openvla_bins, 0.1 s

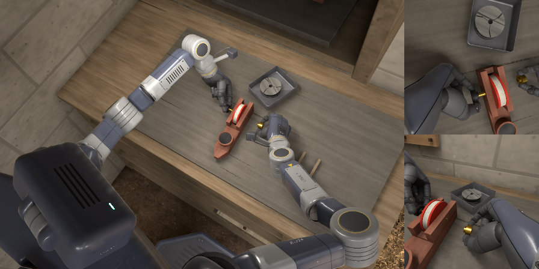R 193 -28 1239, -30 1 95, 46 -87 16, 9, tips 15 30 124, 16 64 125, 7 44 68, -10 40 61, -21 40 55. L 83 -91 1273, 19 97 18, -43 24 -87, 13, tips 15 -27 124, 15 -65 126, 7 -45 63, -10 -43 56, -22 -42 51. Base. Camera 1165, -14 -43 -89

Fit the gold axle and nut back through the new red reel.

122 124 127 144 135 122 0 128 128 128 128 128 128 128 128 127 128 128 128 128 128 128 128 128 128 128 128 128 0 128 128 128 128 128 128 128 128 128 128 128 128 128 128 128 128 128 128
